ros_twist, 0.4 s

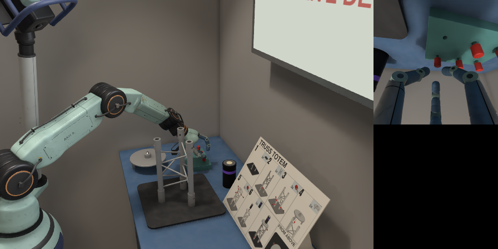R 474 615 81, 55 31 -77, -11 95 30, 29, tips 0 -22 146, 20 11 146, -19 11 146. Base. Camera 622 -834 858, -14 91 -40, 99 13 -4

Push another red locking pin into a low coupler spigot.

twist: {linear: {x: -0.001, y: 0.003, z: -0.002}, angular: {x: 0.02, y: 0.01, z: 0.02}}
gripper: {position: 0.029}
thumb: {thumb_x: 0.000, thumb_y: 0.000, thumb_z: 0.000}
index: {index_x: 0.000, index_y: 0.000, index_z: 0.000}
middle: {middle_x: 0.000, middle_y: 0.000, middle_z: 0.000}
cmd_vel: {linear: {x: 0.000, y: 0.000}, angular: {z: 0.000}}
